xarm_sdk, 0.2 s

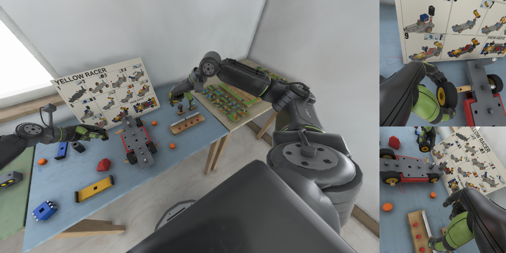R 479 -239 184, 1 1 -100, 71 71 1, 48, tips 15 4 125, 15 90 125, 6 44 74, -10 40 66, -21 39 60. L 609 131 82, -30 -75 -59, -88 -2 48, 51, tips 15 -12 125, 23 -77 126, 6 -79 125, -10 -43 56, -22 -41 51. Base. Camera 88 -41 584, 53 -33 -78, -53 -85 0
right.set_servo_cartesian([478.7, -238.9, 184.4, 179.4, -0.1, 135.0])
right.set_gripper_position(426)
right.move_thumb(15.1, 3.9, 124.8)
right.move_index(15.0, 90.3, 125.3)
right.move_middle(6.3, 43.8, 74.3)
right.move_ring(-9.7, 40.1, 65.7)
right.move_little(-20.7, 39.1, 59.6)
left.set_servo_cartesian([608.9, 131.5, 81.7, 141.1, -40.6, -61.1])
left.set_gripper_position(451)
left.move_thumb(15.1, -12.0, 124.5)
left.move_index(23.5, -77.3, 125.5)
left.move_middle(6.3, -78.5, 125.3)
left.move_ring(-10.5, -42.7, 56.2)
left.move_little(-21.9, -41.5, 51.3)
base.move(0.0, 0.0, 0.0)

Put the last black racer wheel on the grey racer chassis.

right.set_servo_cartesian([478.6, -238.7, 184.5, 179.4, -0.1, 135.1])
right.set_gripper_position(388)
right.move_thumb(15.0, 6.1, 124.7)
right.move_index(15.0, 85.3, 125.3)
right.move_middle(6.3, 43.9, 74.3)
right.move_ring(-9.8, 40.1, 65.2)
right.move_little(-20.4, 39.1, 59.7)
left.set_servo_cartesian([613.8, 118.3, 63.8, 134.0, -43.5, -52.8])
left.set_gripper_position(320)
left.move_thumb(16.1, -33.0, 121.5)
left.move_index(22.5, -66.6, 123.4)
left.move_middle(5.8, -66.8, 122.5)
left.move_ring(-10.7, -43.0, 56.1)
left.move_little(-21.2, -40.7, 52.0)
base.move(0.0, 0.1, 0.0)
